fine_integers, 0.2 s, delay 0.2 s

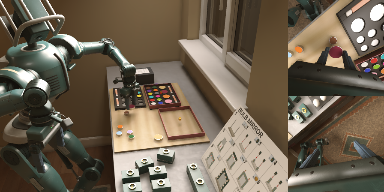R 322 -451 319, 0 0 -100, 0 -100 0, 110. L 359 285 69, 0 0 -100, 44 90 0, 43. Base. Camera 754 -1053 878, -20 86 -48, 98 21 -3
32153,-45111,31920,-31408,-1,-4,11000,35914,28500,6876,-7058,-30592,-33,4262,0,0,0

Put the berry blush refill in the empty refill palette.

32145,-45117,31917,-31417,0,-3,11000,31033,37235,6891,-7055,-30554,-44,4060,-9,12,0
